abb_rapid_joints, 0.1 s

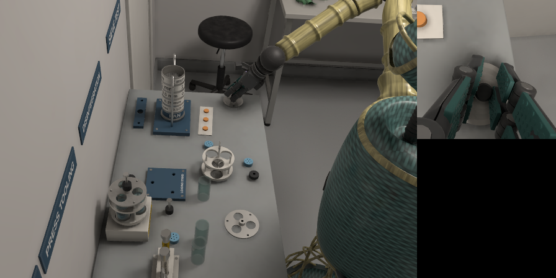R joints 152 61 15 133 64 43 69, 643 -354 843, 54 4 -84, 8 -100 0, 19. Torso joints 498. Camera 187 951 1868, 28 -68 -68, -90 -44 7
MoveAbsJ [152.4,60.7,14.8,132.7,64.3,43.2,69.0], vmax, fine, tool0;
g_MoveTo 18.5;
Set_torso [498.1];

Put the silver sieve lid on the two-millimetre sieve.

MoveAbsJ [153.3,60.6,14.6,132.7,65.4,43.3,68.3], vmax, fine, tool0;
g_MoveTo 0.0;
